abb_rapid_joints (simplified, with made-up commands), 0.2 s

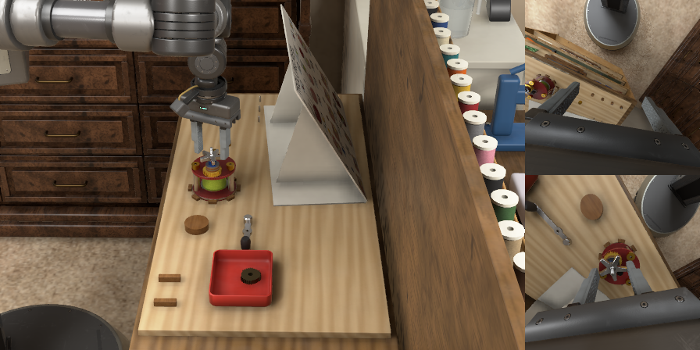R joints 97 34 -113 114 -70 -2 116, 465 -240 990, 0 0 -100, -79 62 0, 48. L joints 112 8 -87 142 -76 18 -134, 308 76 1149, 0 0 -100, 0 100 0, 110. Torso joints 845. Base. Camera 243 -1721 1912, 18 82 -55, 98 -22 -1
T_ROB_R: MoveAbsJ [96.8,34.2,-113.1,114.1,-70.0,-2.4,116.4], v10, fine, tool0;
T_ROB_R: g_MoveTo 48.0;
T_ROB_L: MoveAbsJ [112.4,8.3,-87.3,141.6,-75.7,18.1,-133.8], v10, fine, tool0;
T_ROB_L: g_MoveTo 110.0;
Set_torso [844.6];
Set_base [0.0,0.0,0.0];

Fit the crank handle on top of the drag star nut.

T_ROB_R: MoveAbsJ [101.0,35.1,-112.8,117.9,-71.4,0.4,112.3], v150, fine, tool0;
T_ROB_R: g_MoveTo 27.9;
T_ROB_L: MoveAbsJ [112.5,8.3,-87.2,141.7,-75.7,18.2,-133.7], v10, fine, tool0;
Set_base [0.1,0.0,0.0];
